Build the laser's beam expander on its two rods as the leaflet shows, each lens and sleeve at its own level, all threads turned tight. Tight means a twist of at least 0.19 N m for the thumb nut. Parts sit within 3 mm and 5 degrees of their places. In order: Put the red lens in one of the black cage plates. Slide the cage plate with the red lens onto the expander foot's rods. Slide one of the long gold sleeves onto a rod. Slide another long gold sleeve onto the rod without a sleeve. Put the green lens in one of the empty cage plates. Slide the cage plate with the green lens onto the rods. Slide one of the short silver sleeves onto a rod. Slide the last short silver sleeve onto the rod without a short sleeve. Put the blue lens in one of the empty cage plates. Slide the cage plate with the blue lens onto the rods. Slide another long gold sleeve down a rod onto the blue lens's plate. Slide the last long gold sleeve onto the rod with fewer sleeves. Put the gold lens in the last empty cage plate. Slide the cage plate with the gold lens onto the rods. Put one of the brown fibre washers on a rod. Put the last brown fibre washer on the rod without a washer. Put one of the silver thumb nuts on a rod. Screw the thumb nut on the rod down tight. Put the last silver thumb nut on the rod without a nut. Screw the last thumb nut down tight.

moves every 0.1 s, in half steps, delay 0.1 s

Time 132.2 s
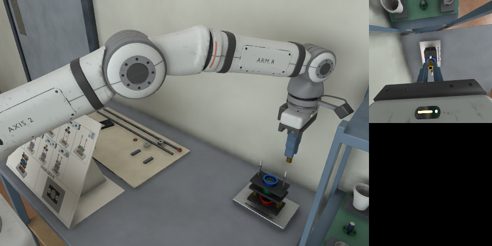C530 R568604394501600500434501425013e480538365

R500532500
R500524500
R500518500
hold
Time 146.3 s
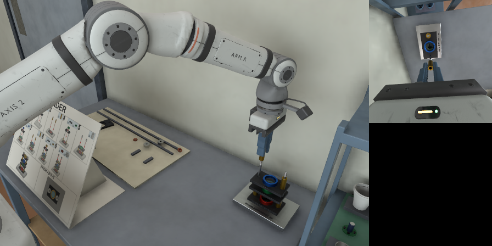C530 R555612406502600499434501425013e472527371

hold
hold
hold
R498506500
R498514500
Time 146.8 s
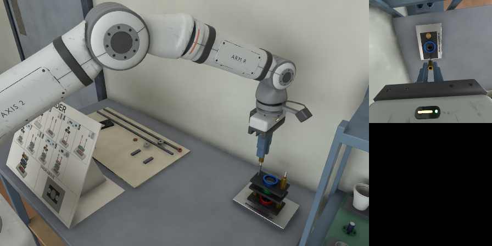C530 R555613406502600499434501425013e472527371

R500518500
R500518500
hold
hold
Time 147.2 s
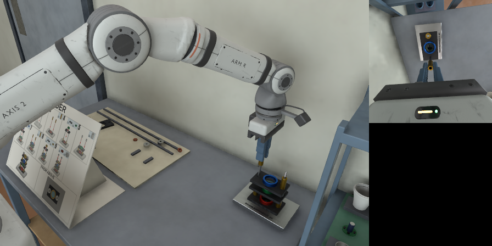C530 R555616406502600499434501425013e473528371

R500502498
R503502496
hold
hold
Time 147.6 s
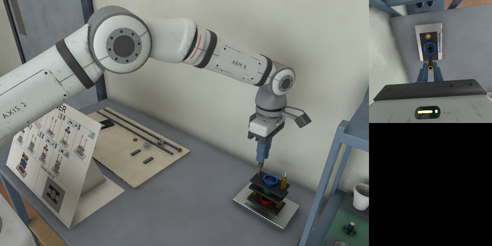C530 R555617406502600499434501425013e473529371

R498498502
R495498503
R495500503
hold
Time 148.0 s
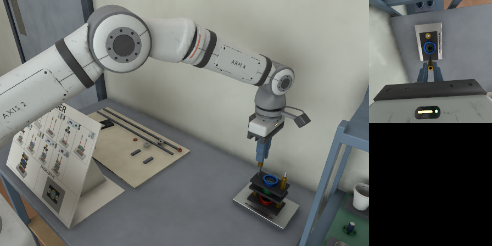C530 R555617406502600499434501425013e473528371

hold
R500502500
hold
hold
hold
